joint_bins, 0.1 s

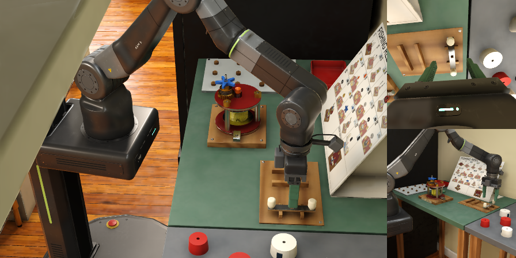R joints 18 51 64 0 66 153, 621 -249 66, -1 0 -100, 17 -99 0, 73. Torso joints 464. Base. Camera 729 -1367 1041, -24 78 -58, 96 26 -4

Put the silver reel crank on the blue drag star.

128 131 128 128 125 128 76 128 128 128 128
